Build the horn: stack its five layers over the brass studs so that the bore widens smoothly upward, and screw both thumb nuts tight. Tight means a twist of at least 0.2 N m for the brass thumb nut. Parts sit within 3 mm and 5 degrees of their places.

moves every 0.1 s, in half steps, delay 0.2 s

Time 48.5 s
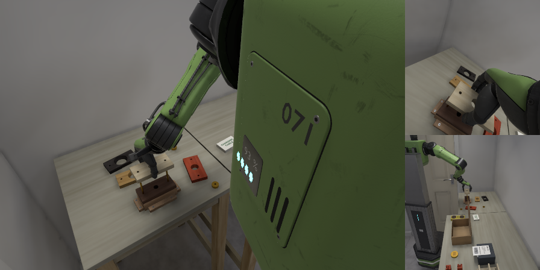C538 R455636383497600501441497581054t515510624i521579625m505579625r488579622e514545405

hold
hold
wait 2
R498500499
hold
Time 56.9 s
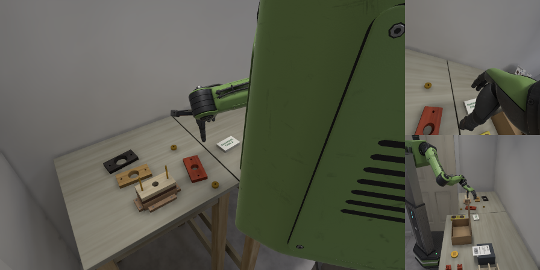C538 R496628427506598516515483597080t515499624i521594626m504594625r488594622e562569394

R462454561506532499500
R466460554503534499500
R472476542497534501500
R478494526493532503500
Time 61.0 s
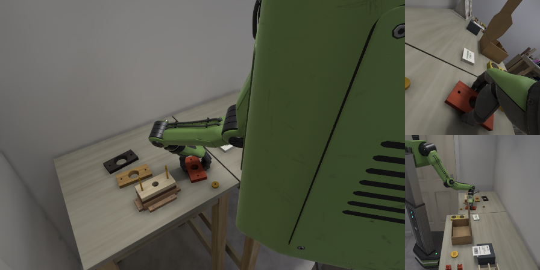C538 R488669416500600500594500533054t516511624i521581625m504581625r487580622e522591373

hold
R499490502
R498474506501498498500
R494454516502492497500t500526496i500484498
R493438524501486496500
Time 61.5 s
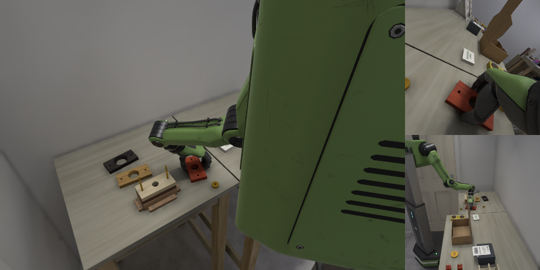C538 R488668417501600501594499533054t516511624i520580626m504580625r487580622e523591373

R492424541499478494500
R489416553499470494500t500525496i500485498m501493499
R487414559499466494500m501494499
R487414559500466493500t499525496
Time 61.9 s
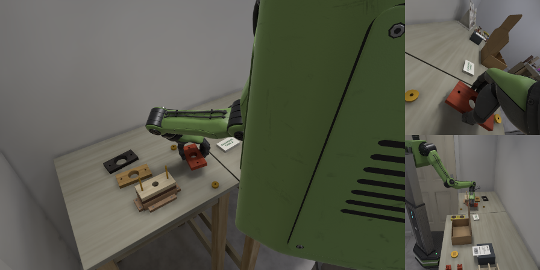C538 R487653424504600501589496546054t516511625i521580626m504580625r487580622e527588380

R489414557501466491500
R490416551501466491500
R493424543504466491500
R496432536506466492500
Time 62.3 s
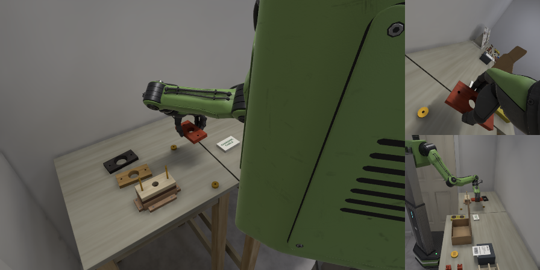C538 R484634437509600503573491567054t515511625i521580626m504581625r487580622e530581389

R499444523507464493500
R504458512507464493500
R505474496508466496500
R506488480508466498500
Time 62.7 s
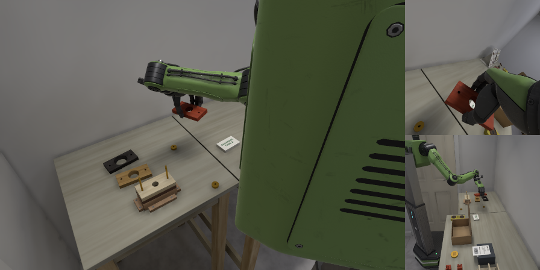C538 R484620444514599510552484584054t515511625i521580626m504581625r487580622e536575395

R508504462504464501500
R509516451499464502500
R507524442496464502500
R509530436493466503500
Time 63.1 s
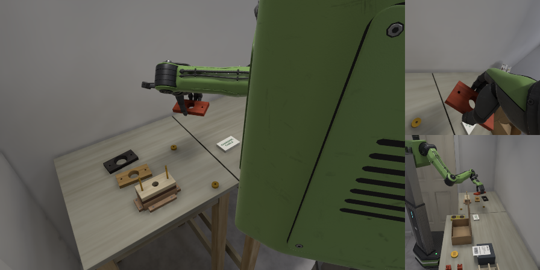C538 R485619439511598518527480594054t515511625i521580626m504581625r487580622e549573396

R510532435491466503500
R511532433488466504500
R511530433488466504500
R511528436488468504500
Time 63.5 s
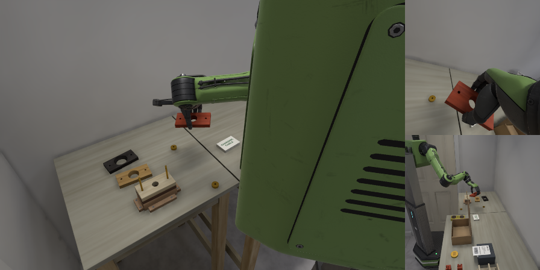C538 R487625425504599515501485599054t515511625i521580626m504581625r487580622e561570394

R509522446488474504500
R508516459491482503500
R503510478494490501500
hold
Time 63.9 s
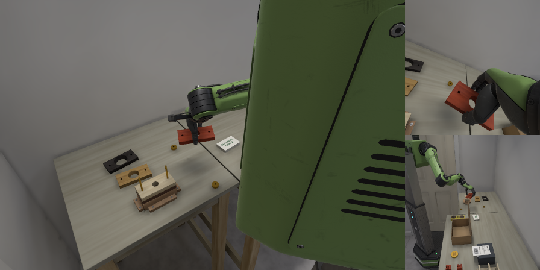C538 R490630412499600507480493598054t515511625i521580626m504581625r487580622e569567392

R499502497
hold
hold
B499500509
